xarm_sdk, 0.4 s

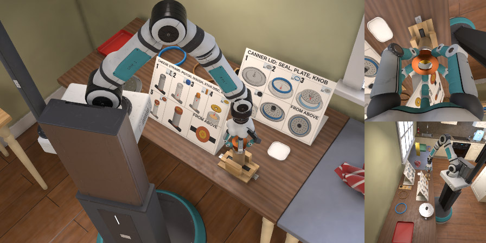R 176 -443 185, 0 1 -100, 11 99 1, 53, tips 0 -34 146, 33 -10 146, 20 28 146, -21 28 146, -34 -11 146. Base. Camera -732 -573 1483, 58 23 -78, 26 -96 -9
arm.set_servo_cartesian([176.4, -443.1, 185.2, 179.7, -0.2, 173.9])
arm.set_gripper_position(287)
arm.move_thumb(0.0, -34.3, 145.7)
arm.move_index(32.7, -10.3, 145.5)
arm.move_middle(20.0, 28.3, 145.7)
arm.move_ring(-20.8, 28.4, 146.0)
arm.move_little(-33.6, -10.6, 145.8)
base.move(0.0, 0.0, 0.0)

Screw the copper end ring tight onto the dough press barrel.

arm.set_servo_cartesian([177.8, -441.8, 185.5, 180.0, -0.3, 173.9])
arm.set_gripper_position(209)
arm.move_thumb(0.0, -25.6, 142.8)
arm.move_index(21.0, -7.0, 140.7)
arm.move_middle(13.0, 18.0, 140.8)
arm.move_ring(-13.1, 17.2, 140.9)
arm.move_little(-20.5, -6.0, 140.8)
